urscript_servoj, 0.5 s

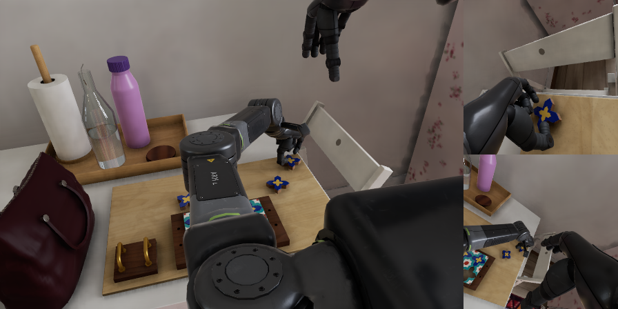R joints 130 14 -77 97 -93 102 -98, 437 21 409, 0 0 -100, 100 0 0, 96, tips 15 -12 123, 21 106 124, 4 106 125, -13 107 122, -28 104 102. L joints 86 5 -91 40 95 -44 -19, 682 -14 27, 0 0 -100, -66 75 0, 23, tips 17 -20 107, 17 -73 107, 6 -44 74, -10 -40 66, -22 -39 59. Torso joints 205. Base. Camera -105 247 621, 82 -9 -57, -15 -99 -6
servoj([2.2654, 0.2464, -1.3479, 1.6928, -1.6284, 1.7829, -1.7114]) # right
rq_move(0) # right
set_thumb([0.015, -0.012, 0.123]) # right
set_index([0.021, 0.106, 0.124]) # right
set_middle([0.004, 0.106, 0.125]) # right
set_ring([-0.013, 0.107, 0.122]) # right
set_little([-0.028, 0.104, 0.102]) # right
servoj([1.5028, 0.0888, -1.5854, 0.7001, 1.6641, -0.7754, -0.3240]) # left
rq_move(193) # left
set_thumb([0.017, -0.020, 0.107]) # left
set_index([0.017, -0.073, 0.107]) # left
set_middle([0.006, -0.044, 0.074]) # left
set_ring([-0.010, -0.040, 0.066]) # left
set_little([-0.022, -0.039, 0.059]) # left
set_torso([0.205])
set_base([0.000, 0.000, 0.0000])

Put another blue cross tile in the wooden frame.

servoj([1.4773, 0.0780, -1.5780, 0.6736, 1.6615, -0.7612, -0.3483]) # left
rq_move(192) # left
set_index([0.016, -0.073, 0.107]) # left
set_ring([-0.010, -0.040, 0.065]) # left
set_little([-0.021, -0.039, 0.059]) # left
